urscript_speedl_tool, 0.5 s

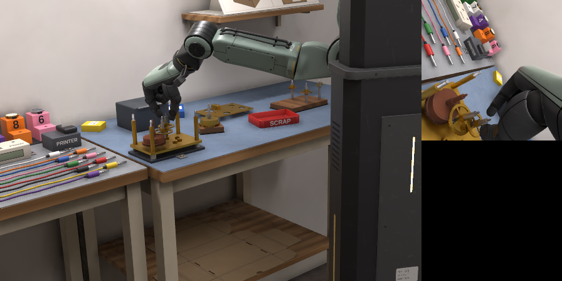R -135 411 1638, 5 93 36, -87 -14 47, 6, tips 20 38 148, 21 74 150, 8 53 89, -14 48 80. Base. Camera 510, -1 29 96, 100 4 0

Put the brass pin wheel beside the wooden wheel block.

speedl(in_tool([0.007, 0.000, 0.012, 0.00, 0.00, 0.00]), a=5)
rq_move(242)
set_thumb([-0.001, 0.003, 0.000])
set_index([0.000, 0.000, 0.000])
set_middle([0.000, 0.000, 0.000])
set_ring([0.000, 0.000, 0.000])
set_base([0.000, 0.000, 0.000])
